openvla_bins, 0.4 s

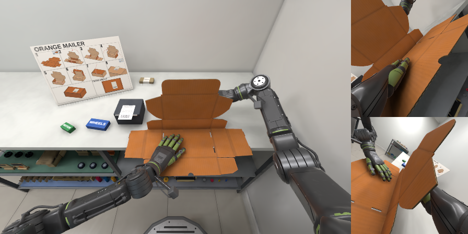R 160 -17 650, -32 65 69, -94 -32 -14, 27, tips 53 105 73, 27 141 100, 5 153 102, -18 145 97, -40 123 85. L -18 187 625, 16 38 91, -42 86 -29, 29, tips 55 -104 74, 27 -143 97, 5 -153 102, -18 -144 98, -40 -123 85. Base. Head 0 47. Camera 1337, 0 -68 -73

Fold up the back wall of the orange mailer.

121 183 95 95 137 118 77 131 127 129 128 128 128 128 128 128 128 128 128 128 128 128 128 128 128 128 128 128 37 128 128 128 128 129 128 128 128 128 128 129 129 128 128 128 128 128 128 128 128
